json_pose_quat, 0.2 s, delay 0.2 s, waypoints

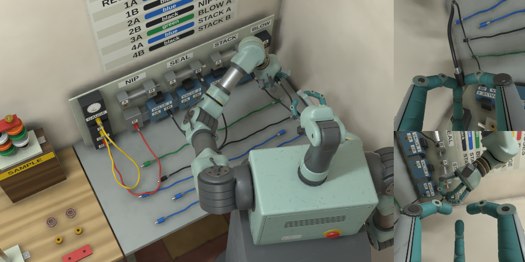R 457 -110 293, 89 45 0, 29 -57 77, 30, tips 0 -23 132, 20 11 133, -20 12 132. L 577 -68 233, 17 -48 -86, -56 68 -48, 9, tips 0 17 132, 8 -8 130, -6 -7 130. Base. Camera -505 324 1761, 51 -5 -86, -11 -99 -1
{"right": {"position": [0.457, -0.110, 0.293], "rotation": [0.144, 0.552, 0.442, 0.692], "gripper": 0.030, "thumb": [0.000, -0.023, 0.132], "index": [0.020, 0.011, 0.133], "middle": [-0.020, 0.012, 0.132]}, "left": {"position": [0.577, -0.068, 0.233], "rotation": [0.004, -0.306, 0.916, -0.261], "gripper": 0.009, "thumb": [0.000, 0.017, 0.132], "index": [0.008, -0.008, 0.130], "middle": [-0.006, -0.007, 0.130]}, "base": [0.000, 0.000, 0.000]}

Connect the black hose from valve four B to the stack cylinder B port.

{"right": {"position": [0.457, -0.112, 0.293], "middle": [-0.020, 0.012, 0.133]}, "left": {"position": [0.577, -0.068, 0.234], "rotation": [0.002, -0.307, 0.916, -0.259], "gripper": 0.000, "thumb": [0.000, 0.008, 0.127], "index": [0.001, -0.001, 0.124], "middle": [0.001, 0.001, 0.123]}, "base": [-0.002, 0.002, 0.013]}
